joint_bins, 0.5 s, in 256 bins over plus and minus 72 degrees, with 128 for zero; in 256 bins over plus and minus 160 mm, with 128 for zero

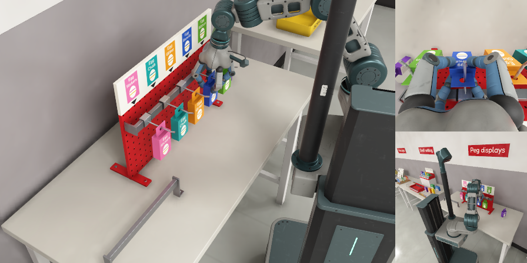R joints -13 -87 27 83 9 61 -25, 168 503 201, 5 14 -99, -46 88 10, 39, tips 0 -29 157, 30 0 157, 0 29 157, -30 0 157. Torso joints 579. Base. Camera -1004 238 1073, 71 19 -67, 25 -97 0

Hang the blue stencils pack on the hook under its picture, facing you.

127 128 128 128 128 128 129 39 128 128 128 129 128 128 128 128 128 128 128 128 128 128 128 128
